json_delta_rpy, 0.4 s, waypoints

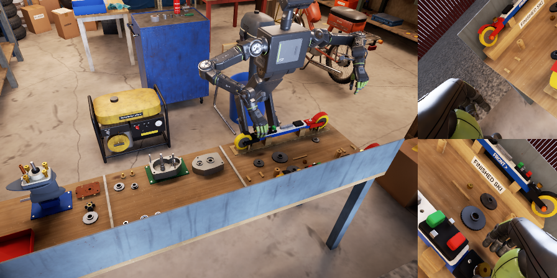R 433 -354 105, -1 0 -100, 97 26 -1, 46, tips 15 16 125, 21 77 125, 4 77 125, -13 77 122, -28 79 109. L 402 287 224, 0 -1 -100, -96 27 0, 23, tips 15 -21 125, 15 -73 126, 6 -43 74, -10 -40 66, -21 -39 59. Base. Camera 1495 -1087 1089, -71 29 -64, 37 93 1

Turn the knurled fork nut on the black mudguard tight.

{"right": {"position": {"x": 14.8, "y": 9.7, "z": 0.0}, "rotation": {"roll": -0.1, "pitch": -0.1, "yaw": 0.0}, "grip": 0.38, "thumb": {"thumb_x": -0.3, "thumb_y": 2.3, "thumb_z": -0.4}, "index": {"index_x": 0.0, "index_y": 0.7, "index_z": 0.0}, "middle": {"middle_x": 0.0, "middle_y": 0.2, "middle_z": 0.0}, "ring": {"ring_x": 0.0, "ring_y": 0.1, "ring_z": 0.0}, "little": {"little_x": 0.1, "little_y": 0.2, "little_z": 0.0}}, "left": {"position": {"x": -0.4, "y": -0.1, "z": 0.1}, "grip": 0.23, "thumb": {"thumb_x": 0.1, "thumb_y": -0.3, "thumb_z": 0.1}, "index": {"index_x": -0.5, "index_y": 0.1, "index_z": 0.0}, "middle": {"middle_x": 0.0, "middle_y": 0.0, "middle_z": 0.1}, "ring": {"ring_x": 0.0, "ring_y": -0.1, "ring_z": 0.2}, "little": {"little_x": 0.3, "little_y": -0.1, "little_z": -0.4}}, "base": {"forward": -0.1, "left": -0.2, "turn_left": 0.0}}
